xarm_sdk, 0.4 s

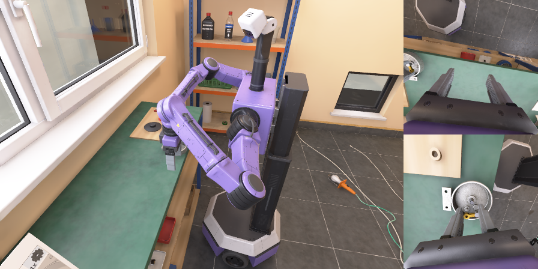R 376 206 871, 0 -1 -100, -92 -38 0, 35. L 287 421 971, 0 0 -100, -12 99 0, 74. Base. Camera 19 1017 1528, 22 -79 -57, -96 -28 2
right.set_servo_cartesian([375.6, 206.0, 870.8, 179.7, -0.2, -67.4])
right.set_gripper_position(320)
left.set_servo_cartesian([286.7, 421.4, 971.4, 179.9, 0.0, -173.2])
left.set_gripper_position(673)
base.move(0.0, 0.0, 0.0)

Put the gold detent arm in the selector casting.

right.set_servo_cartesian([374.8, 205.3, 866.2, 179.8, -0.3, -67.8])
right.set_gripper_position(276)
left.set_servo_cartesian([286.7, 421.5, 971.4, 179.9, 0.0, -173.2])
